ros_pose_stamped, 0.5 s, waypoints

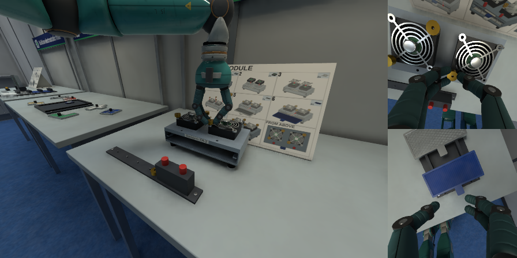R 367 -337 194, 25 -9 -96, -36 -93 -1, 47, tips 0 -33 145, 12 31 146, -12 31 146. L 506 192 120, 1 0 -100, 19 -98 0, 10, tips 0 17 145, 12 -10 146, -12 -10 147. Base. Head 32 25. Camera 186 49 249, 77 48 -42, 53 -85 0
right_pose: {position: {x: 0.3672, y: -0.3370, z: 0.1938}, orientation: {x: 0.974, y: -0.183, z: 0.131, w: 0.020}}
right_gripper: {position: 0.0474}
right_thumb: {thumb_x: 0.0000, thumb_y: -0.0331, thumb_z: 0.1451}
right_index: {index_x: 0.0115, index_y: 0.0315, index_z: 0.1464}
right_middle: {middle_x: -0.0115, middle_y: 0.0313, middle_z: 0.1464}
left_pose: {position: {x: 0.5061, y: 0.1917, z: 0.1197}, orientation: {x: 0.995, y: 0.098, z: 0.004, w: 0.000}}
left_gripper: {position: 0.0098}
left_thumb: {thumb_x: 0.0000, thumb_y: 0.0166, thumb_z: 0.1449}
left_index: {index_x: 0.0115, index_y: -0.0104, index_z: 0.1461}
left_middle: {middle_x: -0.0115, middle_y: -0.0102, middle_z: 0.1466}
base: {forward: 0.0000, left: 0.0000, turn_left: 0.000}
head: {pan: 0.555, tilt: 0.436}

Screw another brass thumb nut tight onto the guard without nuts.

right_pose: {position: {x: 0.3672, y: -0.3372, z: 0.1937}, orientation: {x: 0.974, y: -0.183, z: 0.131, w: 0.019}}
right_gripper: {position: 0.0480}
right_thumb: {thumb_x: 0.0000, thumb_y: -0.0334, thumb_z: 0.1452}
right_index: {index_x: 0.0115, index_y: 0.0318, index_z: 0.1465}
right_middle: {middle_x: -0.0115, middle_y: 0.0317, middle_z: 0.1464}
left_pose: {position: {x: 0.5053, y: 0.1911, z: 0.1196}, orientation: {x: 0.899, y: -0.439, z: 0.002, w: -0.002}}
left_gripper: {position: 0.0000}
left_thumb: {thumb_x: 0.0000, thumb_y: 0.0076, thumb_z: 0.1419}
left_index: {index_x: 0.0115, index_y: -0.0024, index_z: 0.1432}
left_middle: {middle_x: -0.0115, middle_y: -0.0032, middle_z: 0.1436}
head: {pan: 0.554, tilt: 0.436}
